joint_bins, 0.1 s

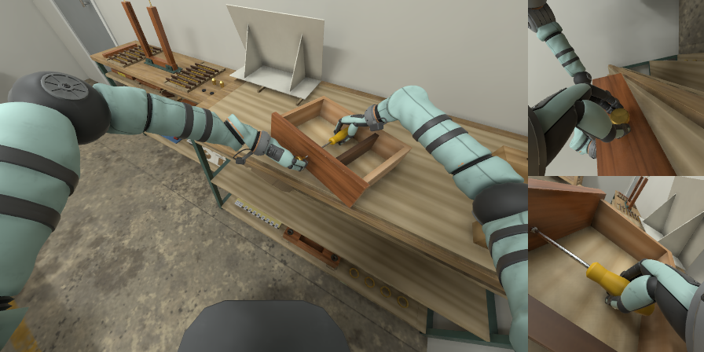R joints 63 53 -37 68 110 -76 8, 644 -256 39, -13 18 -97, 83 56 -1, 0, tips 11 32 104, 17 45 104, 4 41 103. L joints 108 33 -115 80 22 41 -11, 535 -102 62, 44 -68 -59, 77 62 -14, 20, tips 13 -23 104, 20 -58 105, 5 -54 105. Torso joints 193. Base. Head 0 42. Camera 176 -2 464, 60 0 -80, 0 -100 0

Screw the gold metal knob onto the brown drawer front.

128 128 128 128 128 128 128 0 128 128 128 128 128 128 128 128 128 127 128 129 128 128 128 127 16 128 128 128 128 128 128 128 128 128 128 128 128 128 128 128
